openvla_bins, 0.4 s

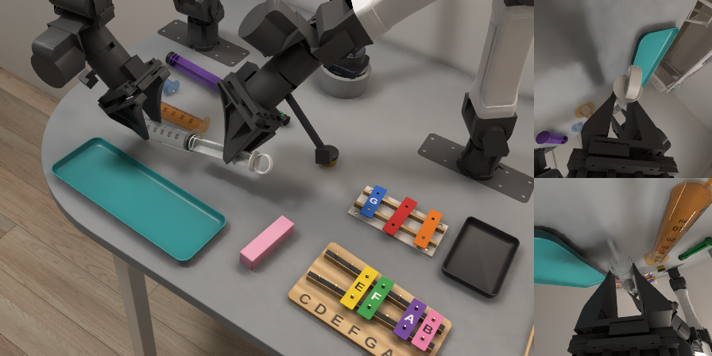R -196 -84 941, 57 72 40, 51 -69 52, 31. L -51 -33 868, -70 60 37, -46 2 -89, 19. Camera 1486, 7 -68 -73

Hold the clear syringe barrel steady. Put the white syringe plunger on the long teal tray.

133 126 133 137 134 124 71 132 126 132 128 129 129 32
